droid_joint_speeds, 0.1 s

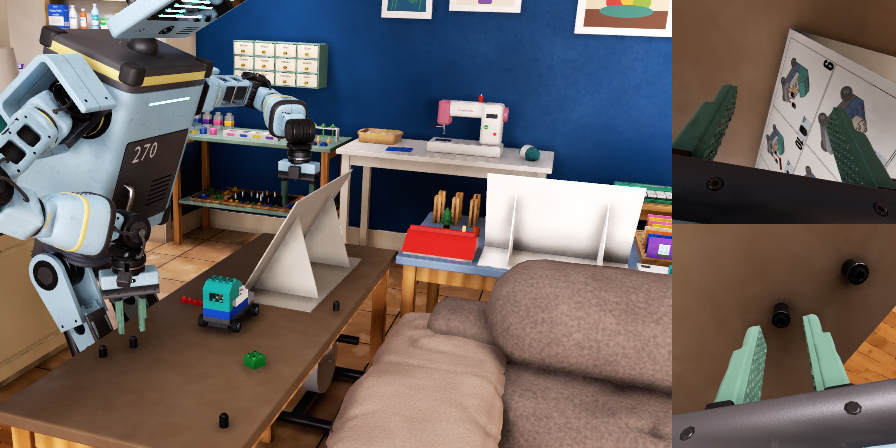R joints 59 74 -90 140 42 -72 -58, 219 -296 46, 0 0 -100, -74 -67 0, 30. L joints 89 88 -90 131 77 -76 -45, 311 399 158, 0 0 -100, 100 1 0, 70. Torso joints 465. Base. Camera 1010 -1412 655, -29 92 -28, 95 32 4

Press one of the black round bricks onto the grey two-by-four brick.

[-0.09, -0.08, -0.05, -0.14, -0.13, 0.09, 0.02, 0.72, 0.00, 0.00, 0.00, 0.01, 0.00, 0.00, 0.00, 0.36, 0.000, 0.000, 0.000, 0.00]
